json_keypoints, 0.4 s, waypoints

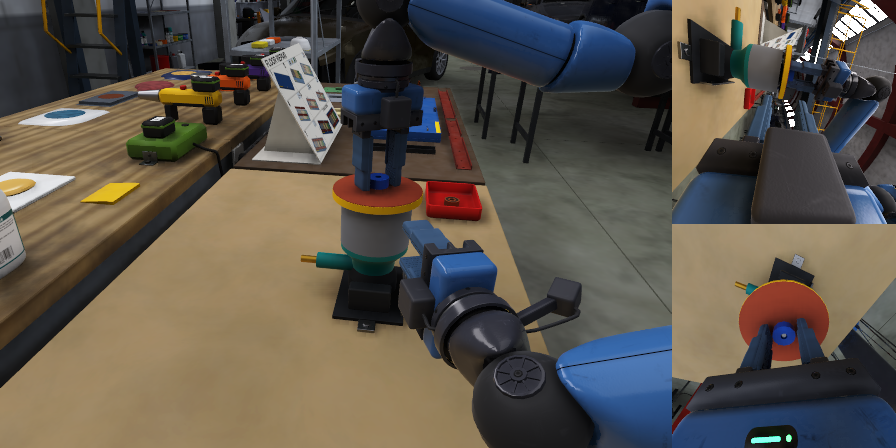R 512 -56 189, 0 0 -100, -69 -72 0, 37. L 423 78 168, 55 -83 0, 0 0 100, 34. Base. Camera 336 523 416, 34 -83 -44, -92 -39 1
{"right": {"points": [512.3, -56.7, 309.2, 531.6, -35.7, 189.3, 492.3, -76.8, 189.2]}, "left": {"points": [356.3, 177.5, 167.7, 422.8, 77.7, 195.1, 422.8, 77.6, 140.8]}, "base": [0.0, 0.0, 0.000]}

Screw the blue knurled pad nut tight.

{"right": {"points": [511.4, -55.6, 309.4, 511.8, -45.9, 189.4, 511.6, -65.9, 189.4]}, "base": [-0.1, 0.1, 0.000]}
